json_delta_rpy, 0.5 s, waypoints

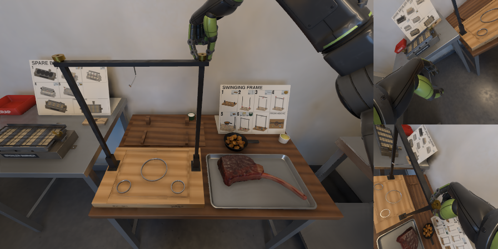R 553 -41 1300, 1 -1 -100, 77 63 0, 1, tips 4 33 124, 27 55 124, 7 44 70, -10 42 61, -21 41 56. L 180 579 1024, -1 -1 -100, -100 -9 2, 42, tips 15 -18 124, 24 -75 125, 7 -76 125, -10 -40 66, -22 -39 60. Base. Head 0 41. Camera 105 2 1436, 76 0 -65, 0 -100 0

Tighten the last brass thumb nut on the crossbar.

{"right": {"position": {"x": 0.1, "y": 0.7, "z": 0.0}, "grip": 0.00, "thumb": {"thumb_x": 14.1, "thumb_y": 3.0, "thumb_z": -2.5}, "index": {"index_x": -10.4, "index_y": 0.1, "index_z": -1.3}, "middle": {"middle_x": 0.0, "middle_y": -0.1, "middle_z": -0.4}, "little": {"little_x": -0.3, "little_y": 0.0, "little_z": -0.3}}, "left": {"position": {"x": -0.2, "y": 0.4, "z": -0.2}, "thumb": {"thumb_x": -0.1, "thumb_y": -0.1, "thumb_z": 0.0}, "index": {"index_x": 0.2, "index_y": 0.3, "index_z": -0.1}, "middle": {"middle_x": -0.1, "middle_y": -0.8, "middle_z": 0.0}, "ring": {"ring_x": -0.1, "ring_y": 0.4, "ring_z": -0.5}, "little": {"little_x": 0.6, "little_y": -0.1, "little_z": -0.7}}, "base": {"forward": -0.1, "left": 0.1, "turn_left": 0.0}}
